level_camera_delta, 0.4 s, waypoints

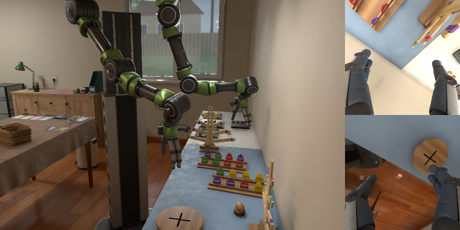R -13 409 949, 0 100 0, 39 0 -92, 112, tips 0 -65 146, 12 64 147, -12 64 147. L 406 410 1501, 0 100 0, -40 0 92, 126, tips 0 75 145, 12 -74 147, -12 -74 147. Base. Camera 1404, 0 24 97, 100 0 0

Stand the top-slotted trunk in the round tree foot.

R544491530497525501469t500517500i500483500m500483500 L500500500500500500500
